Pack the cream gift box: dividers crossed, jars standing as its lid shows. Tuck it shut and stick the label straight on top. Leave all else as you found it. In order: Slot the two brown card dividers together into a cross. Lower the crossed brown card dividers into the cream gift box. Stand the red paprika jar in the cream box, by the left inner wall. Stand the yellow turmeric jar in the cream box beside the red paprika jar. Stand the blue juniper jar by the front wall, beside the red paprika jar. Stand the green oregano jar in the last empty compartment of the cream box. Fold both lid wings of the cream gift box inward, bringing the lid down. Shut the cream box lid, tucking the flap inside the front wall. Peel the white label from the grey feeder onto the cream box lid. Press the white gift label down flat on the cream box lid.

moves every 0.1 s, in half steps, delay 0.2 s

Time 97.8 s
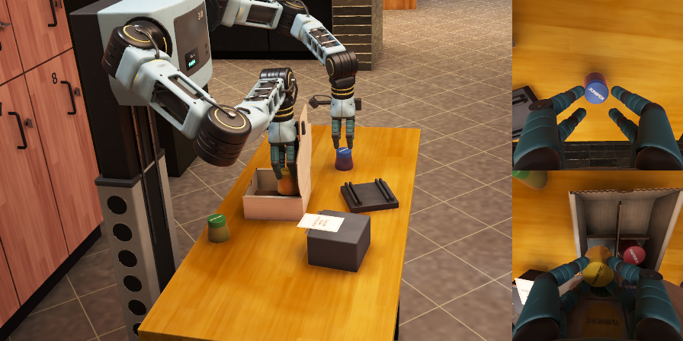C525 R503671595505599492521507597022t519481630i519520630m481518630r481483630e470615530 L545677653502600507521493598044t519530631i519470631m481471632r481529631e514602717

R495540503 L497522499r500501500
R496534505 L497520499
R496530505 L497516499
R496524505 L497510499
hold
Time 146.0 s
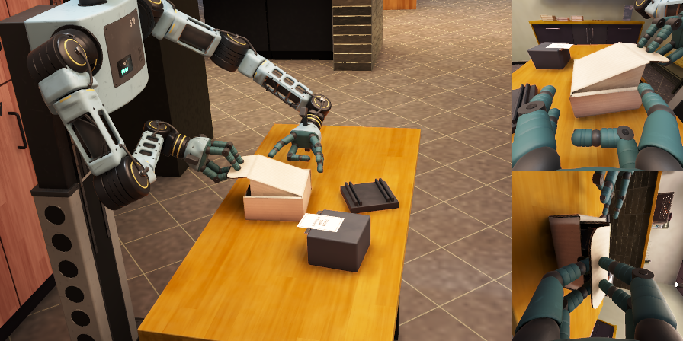C525 R472667610590539482538408492001t518491628i519509629m481509629r481491628e416642544 L510678631465531411407500537112t523562632i519434631m481434631r481480592e468619700

R514452497502500512500
R516452496502500512500i500491496
R518454495502500512500
R521454493502500512500
R521456493502500512500
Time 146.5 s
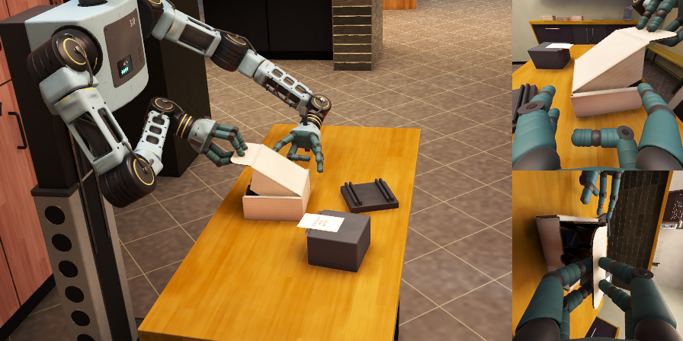C525 R476657610585549483549413491000t518491628i519508629m481508629r481491628e419641544 L510678631465531411407500537112t523562632i519434631m481434631r481480592e468619700

R520462494504500512500e522488504
R514470497503500510500
R508480498
Rr500506498
hold
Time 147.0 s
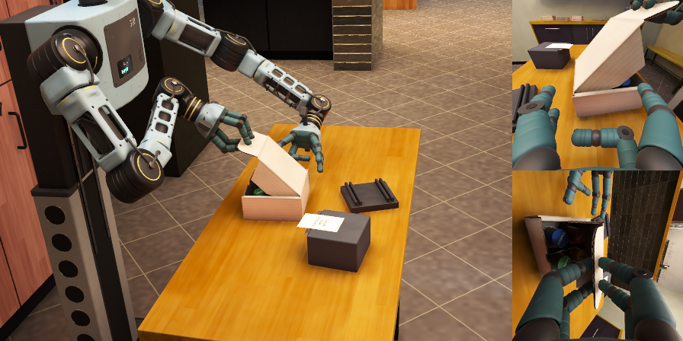C525 R480650609581556484555417489000t518491628i519508629m481508629r481492628e423639545 L510678631465531411407500537112t523562632i519434631m481434631r481480592e468619700

hold
hold
L489502488500494500500
L481506476500486500500
Rt500502500 L472510465500480500500
L469512462500476500500
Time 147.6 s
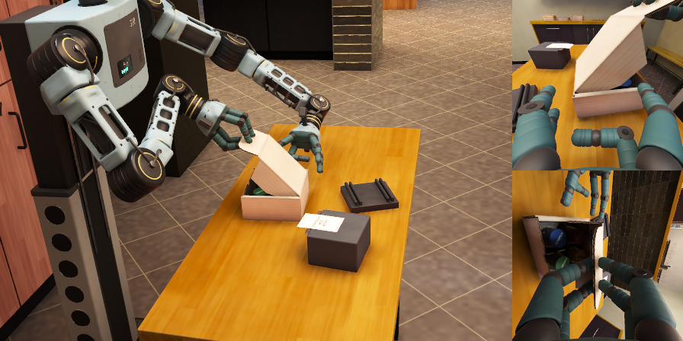C525 R480650609581556484555417489000t518491628i519508629m481508629r481492628e423639545 L509679629468531410406500534112t523562632i519434631m481434631r481480592e467619702

L472510463500476500500
Rm500492495 L475506470500476500500
L482504478500480500500
L488500486500484500500
Rm500492496
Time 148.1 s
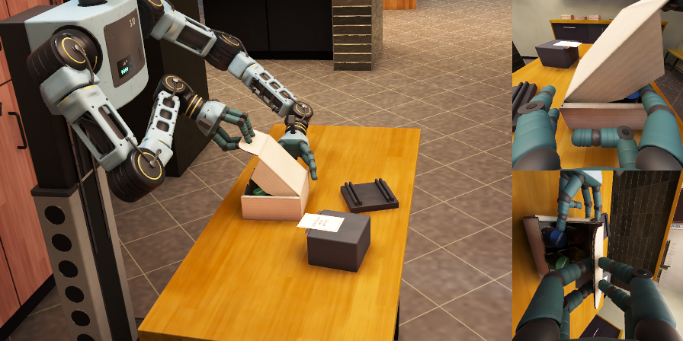C525 R480650609581556484555417489000t518491629i519508629m481507629r481492628e423639545 L504681622484531406401500517112t523562632i519434631m481434631r481480592e462621710

hold
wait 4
L495498498
hold
hold
hold
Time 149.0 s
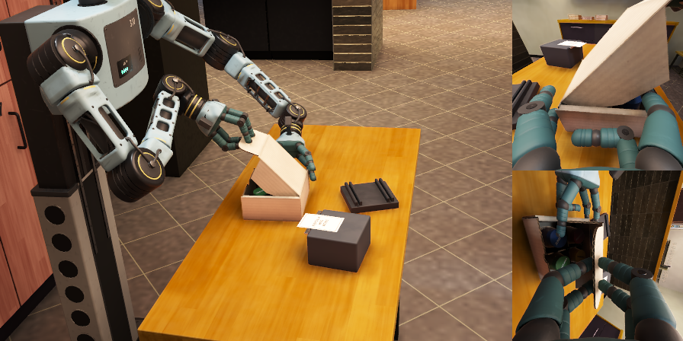C525 R480650609581556484555417489000t518491629i519508629m481507628r481492628e423639545 L504681621487531406401500513112t523562632i519434631m481434631r481480592e460621712

hold
Rt500501499i500496498m500496498r500503499
R495498498t499500500i500499500m500500501r500501500
Rt500498500i500502500m500502500r500498500
R493496499t500496500i500504500m500504500r500496500
R481496503501500502500t501488501i500513500m500512500r500488501
R469492510502502504500t500486502i500515502m500515502r500483502
R457488513501502506500i500513502m500513502
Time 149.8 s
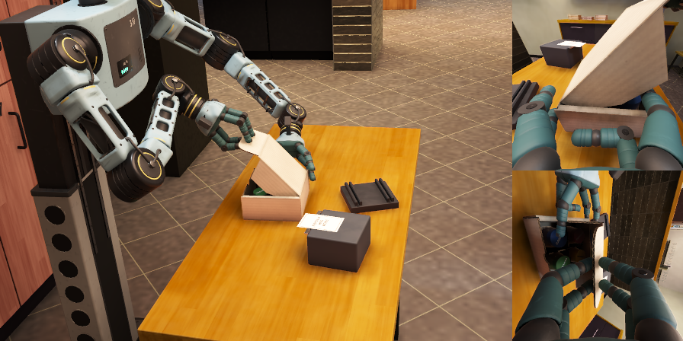C525 R479650609581556484555417489009t518487629i519512629m481512629r481487629e423639545 L503681621487531406401500513112t523562632i519434631m481434631r481480592e460621712

R457480518501502511500t500493501m500508501r500491501e490514532
R475468517502502517500t500497501i500504501m500505501r500498501e490516546
R499458516504502525500e502510555
R523460513506500529500i500502500e513502554
R539472509505500527500e512500553 Lm500500501
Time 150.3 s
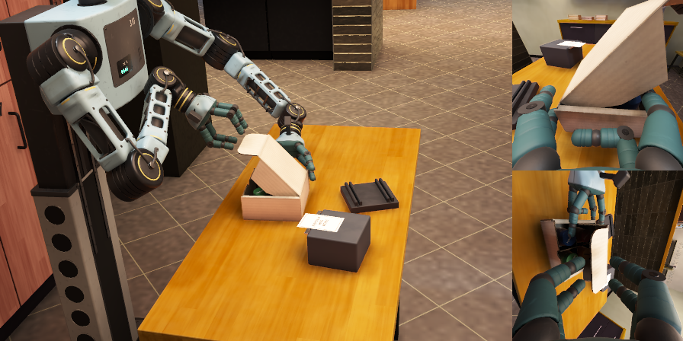C525 R473646612577562484561422487034t518475631i519525631m481525631r481474631e421641553 L503681621487531406401500513112t523562632i519434631m481434631r481480592e460621712

R547490504505500522500 Lm500501501
R548504502505500518500 Lm500500501
R538512498r500499500
R523516497
R510512497
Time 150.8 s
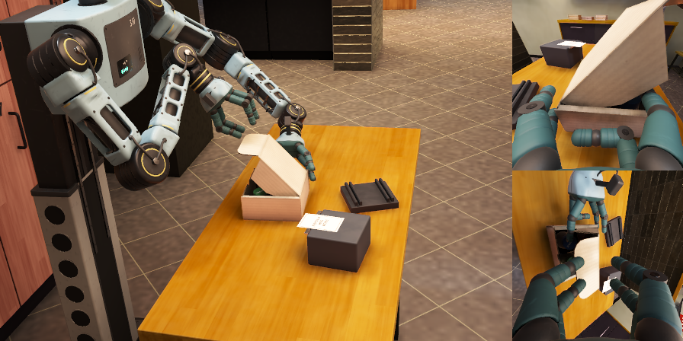C525 R482643614564576486574435485035t518474631i519526631m481526631r481474631e424641561 L503681621487531406401500513112t523562632i519434631m481434631r481480592e460621712

Lm500500499
hold
hold
R493514499
R488530499
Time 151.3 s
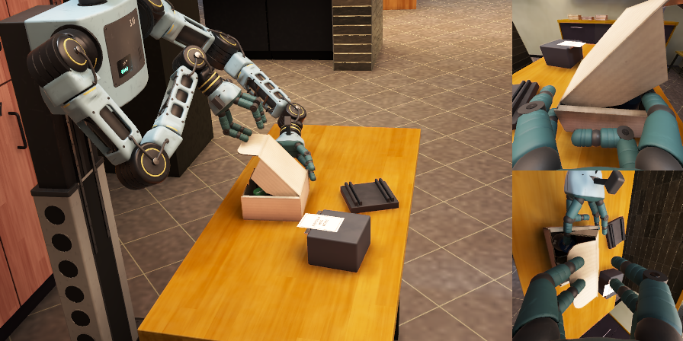C525 R484645614563576487575435484035t518474631i519526631m481526631r481474631e424641560 L503681621487531406401500513112t523562632i519434631m481434631r481480592e460621712

R487544500
R489550501
R502548499
R513546495t500499500
R521534493
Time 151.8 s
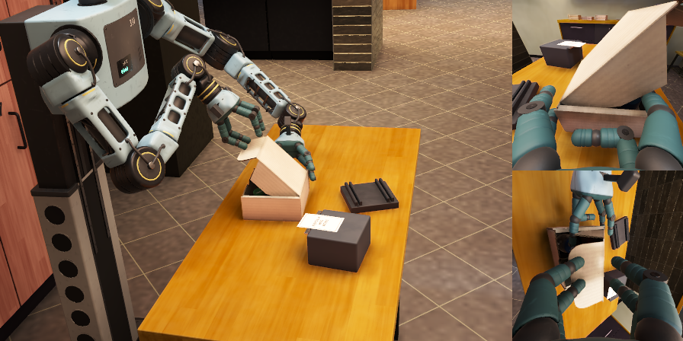C525 R483652614563576487574435484035t518475631i519526631m481526631r481474631e420643558 L503681621487531406401500513112t523562632i519434631m481434631r481480592e460621712

R520524492
R515512494 L499498503500506500500
L499500507500514500500m500503502
L500500513502522499500
R501500497 L500498518502526499500
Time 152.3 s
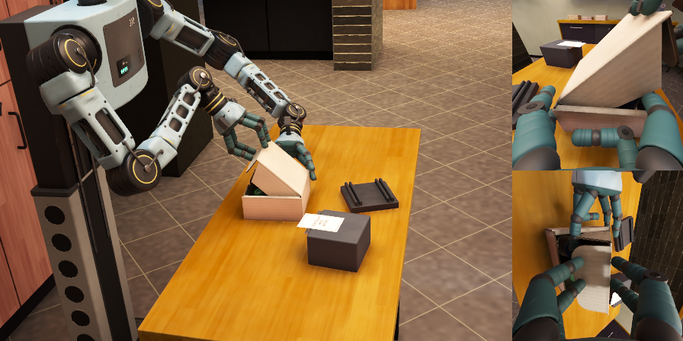C525 R486658614563576487575435484036t518474631i519526631m481526631r481474631e419643557 L503681621486530406401500515112t523562632i519434631m481432630r481480592e461621711

R499500498500500500500 L502498517502526499500m500505502
Rt501500500 L502498517500524500500m500506502
R499500498 L499498512500518500500
L499498507500512500500
R499500498 Lm500504501
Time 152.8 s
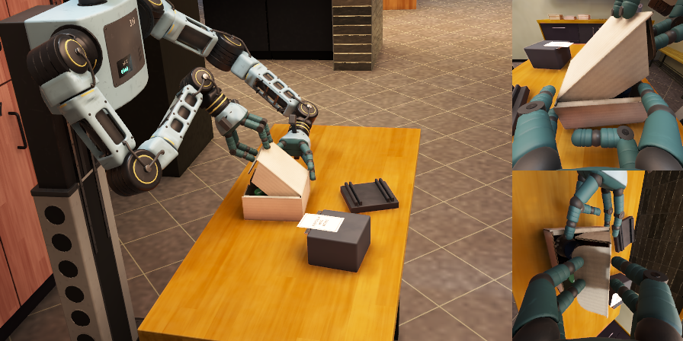C525 R487659613563577487575436484036t519473631i519526631m481526631r481474631e419643557 L504681625469531410405501533112t523562632i519434631m481434631r481480592e465620704

Lm500503501
Rt500501500 Lm500502500
Lm500502500
Rt499501500 Lm500501500
hold
R499508498
R497520499500498500500 Lm500502502
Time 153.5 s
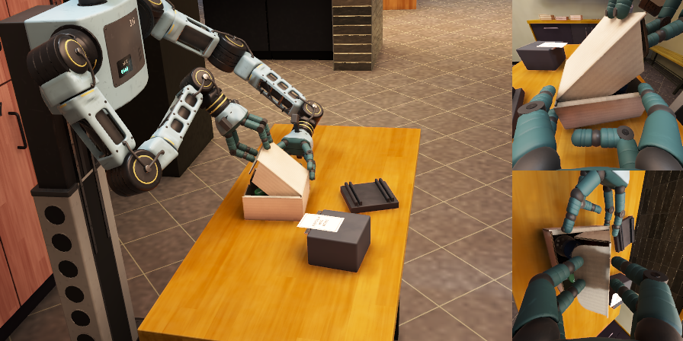C525 R487659613563577487575436484036t519473631i519526631m481526631r481474631e419643557 L504681626466531411407501536112t523562632i519434631m481434631r481480592e466620702

R495534498t500501500 Lm500503502
R493540499
R493540499500498500500 Lm500504502
R493534499
R495524498 Lm500503501
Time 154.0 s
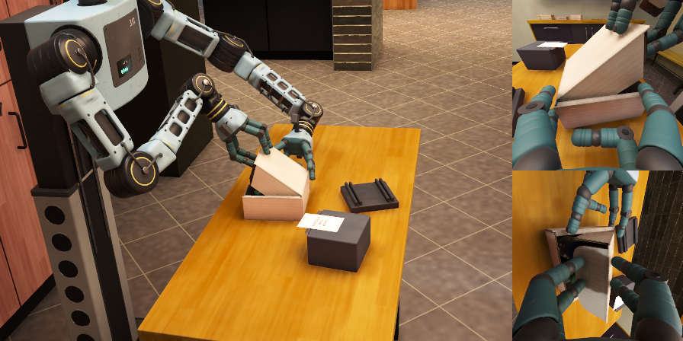C525 R486664614563577487575436485036t518474631i519526631m481526631r481474631e417644556 L504681626466531411407501536112t523562632i519434631m481434631r481480592e466620702

R496514497r500501500 Lm500500499
Lm500497498
Lm500497498
hold
Lm500501500
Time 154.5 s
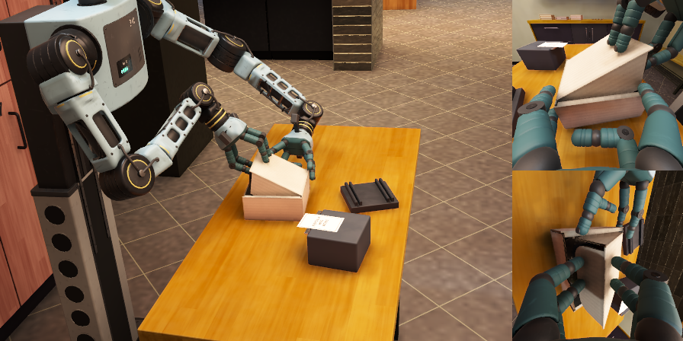C525 R486668614563577488575436486036t518474631i519526631m481526631r481474631e415645555 L504681626466531411407501536112t523562632i519434631m481432630r481480592e466620702

Lm500502501
hold
R499502498 Lm500502501
R497508499m500499499e504498495 Lm500504502
R496518497 Lm500506503
R496522497 L497500499
R495520498i500499501 Lm500506503
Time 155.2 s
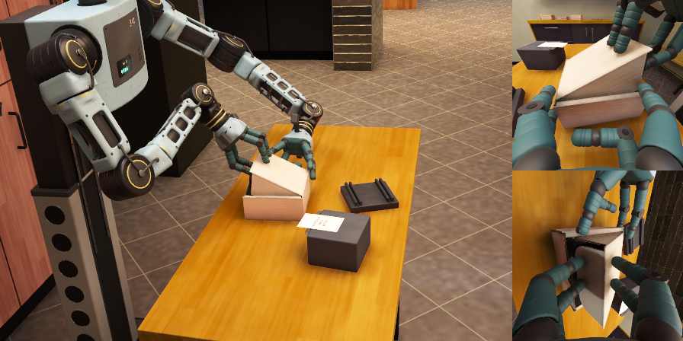C525 R485669614563577488575436486036t518474631i519526631m481526631r481474631e416645555 L504681626466531411407501536112t523562632i519434631m481433630r481480592e466620702

R496516500502500504500 Lm500507502
R497512499503500510500r500502500 L497498499501502502500m500505502
R499508498504500520500t500502500m500499501 Lm500503501
R501504497505500531500i500499500r500503500 Lm500503501
R499502498506502537500m500500501 Lm500502500
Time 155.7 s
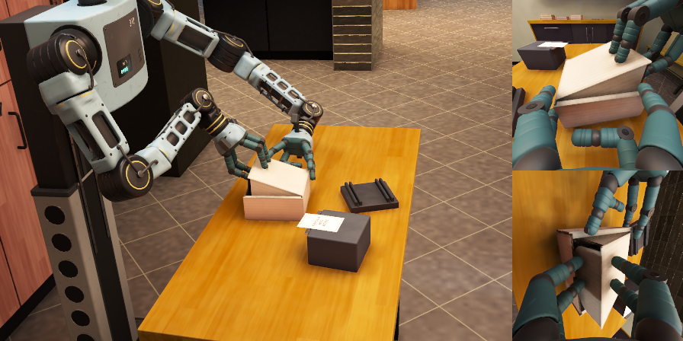C525 R485672614561579488577438485037t518473631i519526631m481526630r481473631e415645555 L504681626466531411407500536112t523562632i519434631m481433631r481480592e466620702

R496498500508500541500t500503499 Lm500501500
R492496502507500539500 Lm500502500
R489496501507500535500t500500499r500500499 Lm500504501
R488504502505500527500t500499500r500499500 Lm500505502
R487514500505500518500 L498498501m500506502
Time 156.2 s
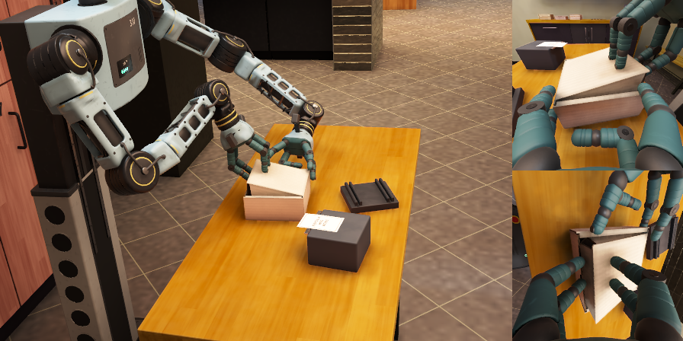C525 R483673614535593493592464482034t518476631i519526632m481526631r481475631e419644560 L504681626465531412407500537112t523562632i519434631m481433630r481480592e466620702

R487524500503500510500r500499500 L507492510m500505502
R488528499 L517484520m500503502
R491528500i500499499 L522480525m500501501
R493526499 L518482522m500497499
R493518499 L511490512m500496499
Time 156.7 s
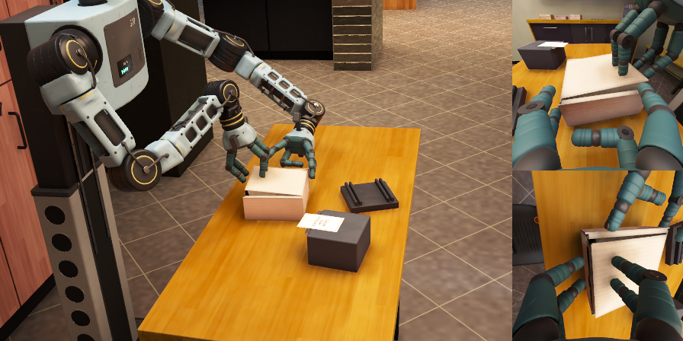C525 R481677614527596495594472482036t518474631i519527632m481527631r481474631e418644561 L506679628465531412407500537112t523562632i519434631m481438633r481480592e467619702

L503494505
R497504499m500498499 Lm500498499
Ri500498500
Rm500496499
hold
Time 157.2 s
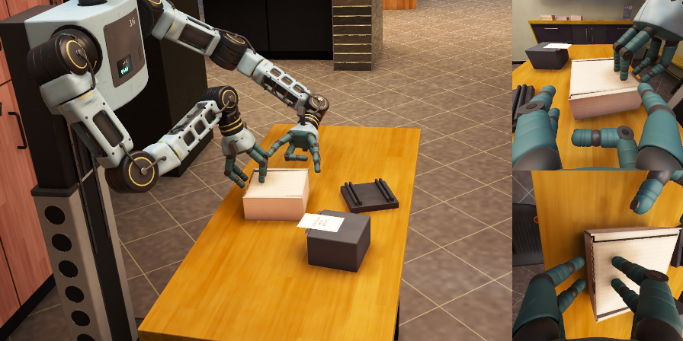C525 R481679614528596495594472482036t518474631i519527631m481527631r481474631e417645561 L508678631465531412407500537112t523562632i519434631m481434631r481480592e467619702

R497494499t500504500i500495500m500495500r500505500 L503490505t496491499i500512500m500512500r500530537
R495478498i500496500 L510474515499498498500r500535540
R497462490500500496500t500504500i500495500r500505500 L514464522495486491500t496491499m500511500
R504450473500502487500t500504500i500496500m500496500r500504500e507494474 L510466524487466480500t498490499i500509499m500510499
R515452451500504478500t500501500i500498500m500499500r500502500 L503476519482446469500t499489500i500510500m500511500r500509504
R525464435498504470500t500504499i500493498m500493498r500507498 L495490512480432463500t500488500i500511500m500511500
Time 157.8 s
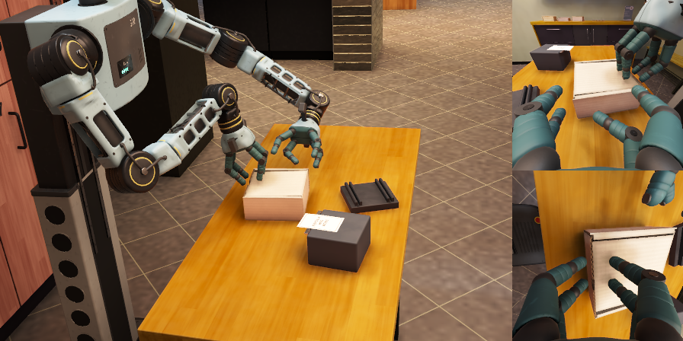C525 R481676614529596495594471482028t518479631i519523631m481523631r481479631e417644559 L511674633470530410405503532091t519553631i519446632m481446632r481509629e465616710

R533480424498504465500t500501500i500498500m500498500r500503500 L492498506486424460500t500488500i500511500m500511500
R538490417497506463500t500505499i500492498m500492498r500508498 L490502503497418463500t500488500i500511500m500511500
R537494411494508463500t500501500i500499500m500499500r500501500 L492502502507416471500t500488500i500511500m500511500
R535494407492510463500t500499501i500501501m500501501r500497501 L491502500519418481500t500488500i500511500m500511500
R528496402489512465500 L493502504535424498500t500488500i500511500m500512500
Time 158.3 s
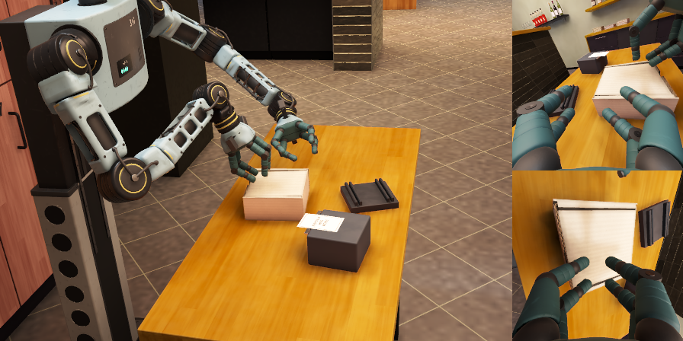C525 R488670599550586492584450479017t518483630i519517630m481517630r481485630e413644545 L512672635526521406407530481058t518534631i519460632m481461631r481515631e444620728

R523500398485514467500 L494500505545436517500t500488500i500512500m500512500
R519506393483516468500e464484440 L497496504549460538500t500490500i500513500m500513500
R516514392483516468500e461482443 L500496500544488554500t500495500i500513500m500513500
R515516404485514472500e463482452 L498498501532514558500t500498499i500504499m500504499r500497499
R511516422490512476500e470486464 L497502508514532549500t500492497i500510496m500510496r500490496
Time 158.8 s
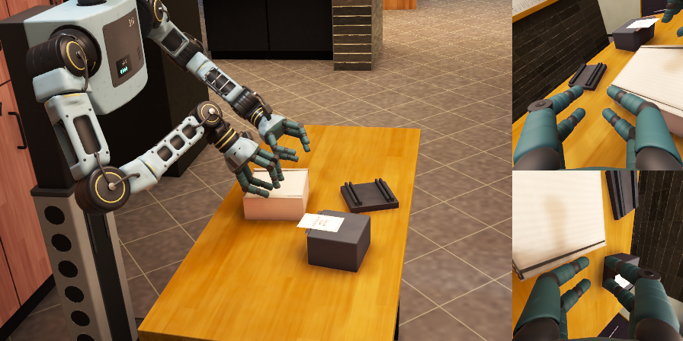C525 R494669577568570479566429477021t518481631i519518631m481519631r481481631e405641532 L512672635560547435420535451025t518517631i519477632m481478632r481515631e439621730

R507512440492508480500 L498500510499538537500t500498500i500505499m500504499r500497499e559434501
R507510449493506483500 L506496511487542527500t500493498i500512496m500512496r500491496e532474492
R513512455495506487500 L506494503477550521500t500491497i500517494m500517494r500487494e516518478
R520516460496506488500 L505492497466560518500t500503501i500498502m500498502r500506502
R523516470 L503490494458566515500t500506502m500493503
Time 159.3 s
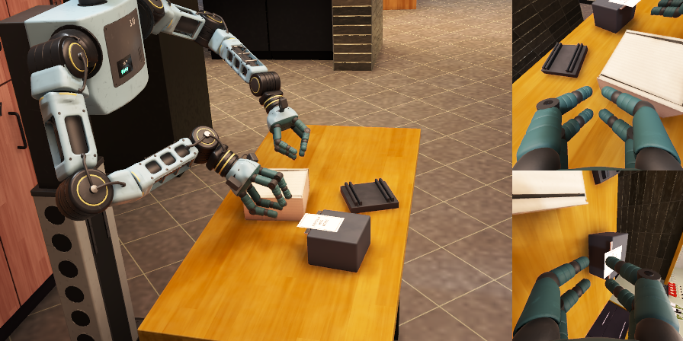C525 R497672561577556468552417479021t518481631i519518631m481519631r481481631e399638526 L512674637523565428403509478002t518509629i519491628m481492628r481506628e452609730

R519512481 L503488494452570512500i500491504
R512506489 L501488493455564510500
L499490494459554508500
L496492493470540507500
L495496496480530506500
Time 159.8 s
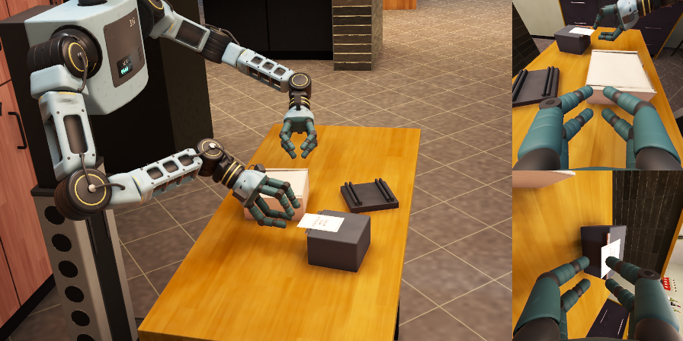C525 R501675557578553466549415479021t518481631i519518631m481519631r481481631e400638526 L512672636482543412402500520013t518515631i519486631m481486631r481514631e459621714

L495496496490518503500
hold
hold
L498500501500500500500
hold
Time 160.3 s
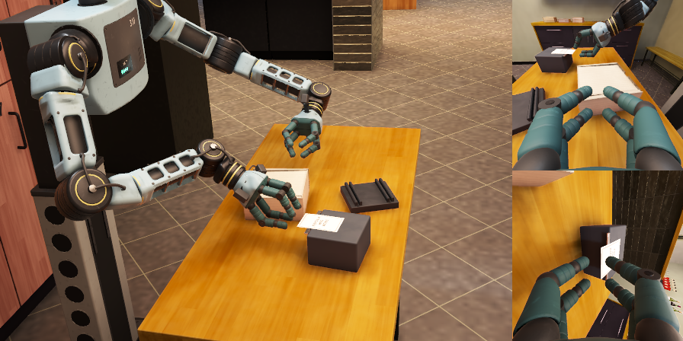C525 R501675556578553466549415479021t518481631i519518631m481519631r481481631e400638526 L512671635465531412407500537014t518515631i519485631m481485631r481515631e463623704

hold
hold
R509504495
R520508492
R530506489
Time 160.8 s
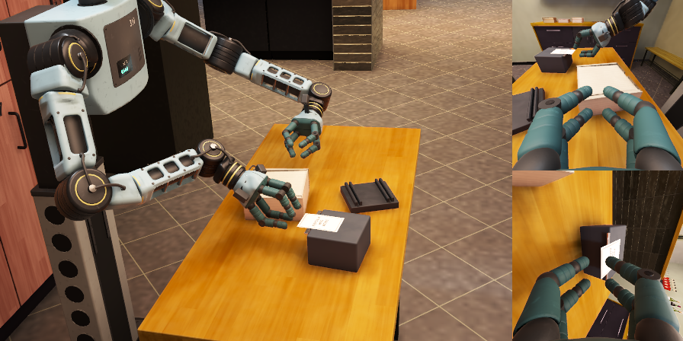C525 R502675556578553466549415479021t518481631i519518631m481519631r481481631e400638526 L512671635465531411407500536014t518515631i519485631m481485631r481515631e464623704

R531502486
R531500486
R529500487
R526498489
R519498490
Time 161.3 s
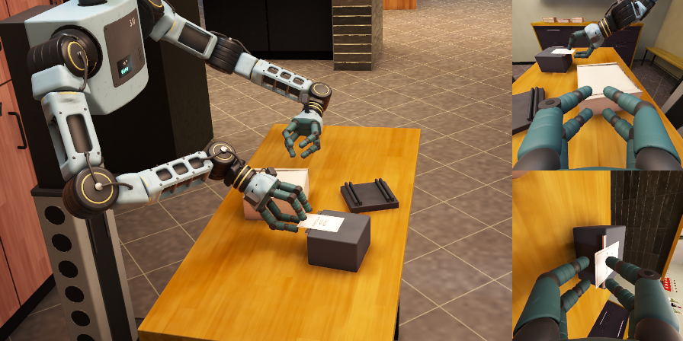C525 R509676554578553466549415479021t518481631i519518631m481519631r481481631e404638527 L512671635465531411407500536014t518515631i519485631m481485631r481515631e463623704

R512498493
hold
hold
hold
R497500499t500506500i500495500m500495500r500505500 L498496496504496503500
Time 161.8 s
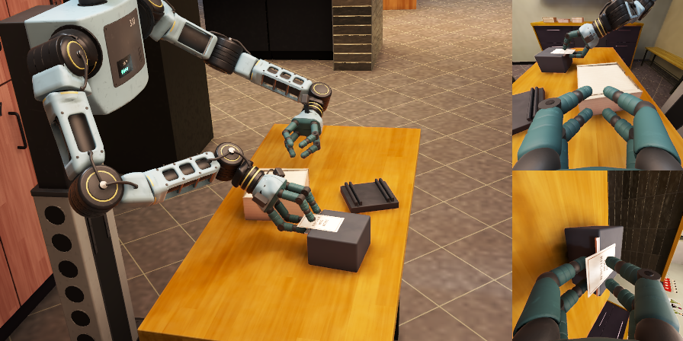C525 R512676552578553466549415479021t518481631i519518631m481519631r481481631e406638528 L512671635465531411407500536014t518515631i519485631m481485631r481515631e463623704

R499500498 L502496495505492506500
Rt500506500i500495500r500505500 L504496491511486512500
Rt500506500i500495500m500495500r500505500 L505494488515482515500
Rt500506500i500495500m500495500r500505500 L507494487518478518500
Rt500506500i500495500m500495500r500505500 L509492486519476519500
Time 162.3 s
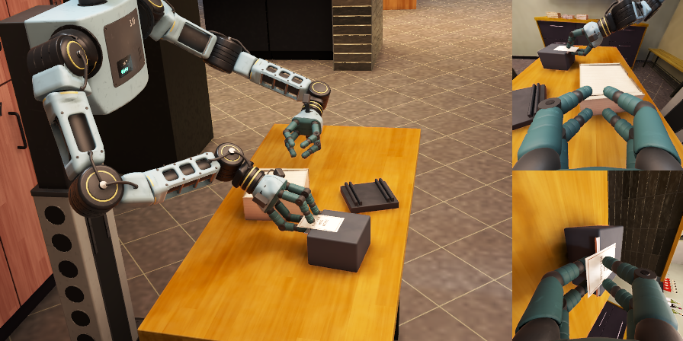C525 R512676552578553466549415479009t518488631i519513631m481514631r481486631e406638528 L513671634470534411405493530014t518515631i519485631m481485631r481515631e463622706

Rt500506500i500495500m500495500r500505500 L509492486520474521500
Rt500501500i500495500m500495500r500505500 L510490485520474521500e500482522
Ri500495500m500495500r500505500 L510490488519474519500e502480521
Rt500504498i500498499m500498499r500502499 L510490488519472519500
Rt500508497i500494497m500495497r500507497 L511490490519472519500
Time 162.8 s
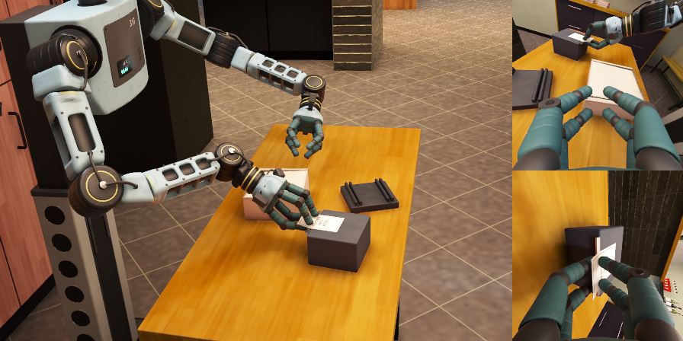C525 R512676552578553466549415479000t518492632i519507632m481508632r481492632e406638528 L516669631481545413404474507014t518515631i519485631m481485631r481515631e462619711

Ri500495497 L510490488519474519500
R500490500i500494497r500506497 L511486490519474519500
R502478499m500494497 L511486490519474519500
R504468498 L510486493519472519500
R509464495t500506498m500495498 L511486494517472520500
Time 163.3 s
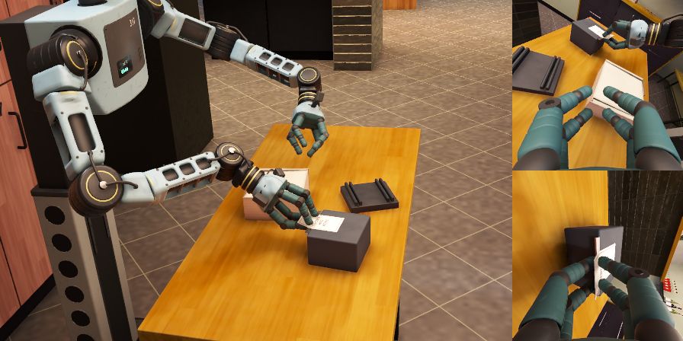C525 R512675552578553466549415479000t518494632i519507631m481507631r481493631e406638527 L518667629490554416409461486014t518515631i519485631m481485631r481515631e462615715

R514458493499500498500 L511484494517472520500
R518454491e520486492 L509486495519474519500
R523450488e525484491 L508486494520474521500
R527442486e528484492 L507488492519474519500
R527438486e529484494 L506488490519472519500
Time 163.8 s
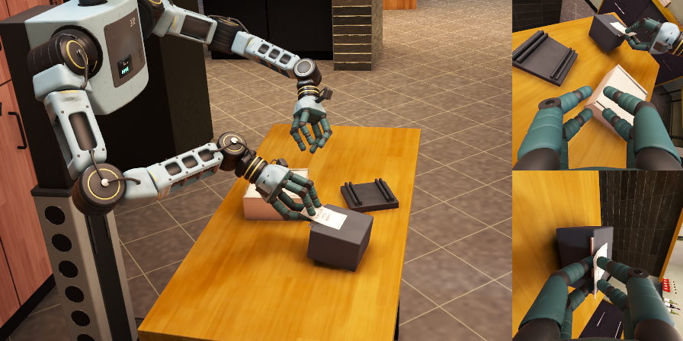C525 R515668551578554467549416479000t518492633i519505630m481505630r481491632e409636526 L521665628497564424421452462014t518515631i519485631m481485631r481515631e465610716

R523442492t500509496 L503492489519472519500
R500462522500496500500t500507497m500496498r500507497 L500494487519472519500
R480484553500494500500t500506497 L501498484522474520500
R456502584498490501500 L500500482521474518500
R439512604499488503500 L497502481521474518500
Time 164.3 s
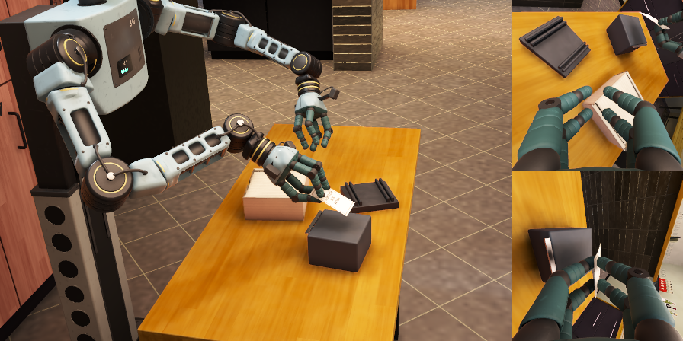C525 R518658553578553468549415480000t518493632i519506630m481506630r481493631e413634526 L523664625501575434438449441014t518515631i519485631m481485631r481515631e468605714

R429516614499486503500e490526532 L494506480521474518500e525480471
R426518618500486504500e492526536 L492508480523472517500
R429514619500486504500 L491510475523472517500
R434510620499486503500 L489512474523474517500
R444504622500484500500 L489514474522474516500
